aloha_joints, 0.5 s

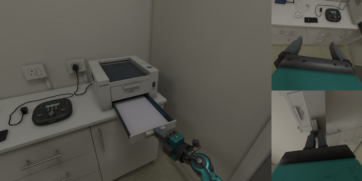R joints -19 5 18 110 -109 27 29, 457 -308 44, 97 15 -17, -17 -2 -99, 14. L joints -8 52 40 139 -116 87 13, 392 369 276, 78 -10 -62, -15 -99 -3, 94. Torso joints 135. Camera 122 -39 504, 78 -38 -50, -44 -90 0
[-0.138, 0.904, 0.697, 2.433, -2.018, 1.512, 0.228, 1.00, -0.332, 0.094, 0.311, 1.924, -1.902, 0.464, 0.503, 0.15, 0.135]

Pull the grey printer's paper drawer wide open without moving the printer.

[-0.139, 0.902, 0.699, 2.434, -2.018, 1.512, 0.227, 1.00, -0.367, 0.092, 0.317, 1.951, -1.891, 0.463, 0.492, 0.58, 0.135]
